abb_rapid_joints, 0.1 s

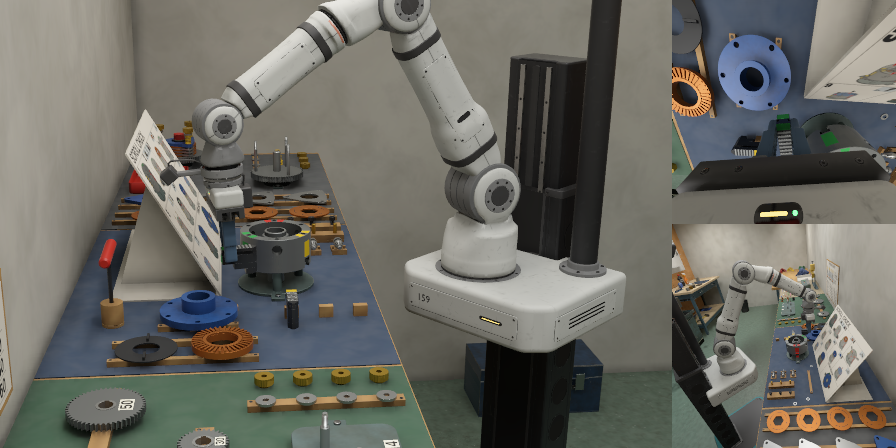R joints 20 24 101 1 58 9, 541 -169 100, -5 3 -100, -49 -87 0, 18. Torso joints 439. Base. Camera 1477 1013 611, -68 -67 -29, -71 71 1
MoveAbsJ [19.7,24.2,101.0,0.9,58.1,9.2], vmax, fine, tool0;
g_MoveTo 17.8;
Set_torso [438.7];
Set_base [0.0,0.0,0.0];

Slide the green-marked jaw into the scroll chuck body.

MoveAbsJ [22.5,25.7,100.3,-0.3,57.3,-7.0], vmax, fine, tool0;
g_MoveTo 0.0;
Set_base [-0.1,0.0,0.0];
